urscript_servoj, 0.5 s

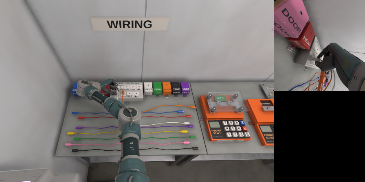R joints 69 1 -84 54 16 -103 50, 655 -67 71, -18 -70 -69, 97 -26 2, 1, tips 15 34 124, 16 57 125, 7 44 69, -10 40 61, -20 39 55. Torso joints 688. Base. Camera 114 -176 910, 54 -2 -84, -2 -100 1
servoj([1.2016, 0.0261, -1.4681, 0.9502, 0.2789, -1.8052, 0.8643])
rq_move(252)
set_thumb([0.015, 0.034, 0.124])
set_index([0.016, 0.057, 0.125])
set_middle([0.007, 0.044, 0.069])
set_ring([-0.010, 0.040, 0.061])
set_little([-0.020, 0.039, 0.055])
set_torso([0.688])
set_base([0.000, 0.000, 0.0000])

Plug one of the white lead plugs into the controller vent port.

servoj([1.1864, -0.0058, -1.5145, 0.9156, 0.2272, -1.8187, 0.8909])
rq_move(255)
set_thumb([0.019, 0.066, 0.109])
set_index([0.022, 0.026, 0.109])
set_middle([0.007, 0.044, 0.065])
set_ring([-0.010, 0.041, 0.057])
set_little([-0.021, 0.040, 0.052])
set_base([0.000, 0.000, 0.0001])
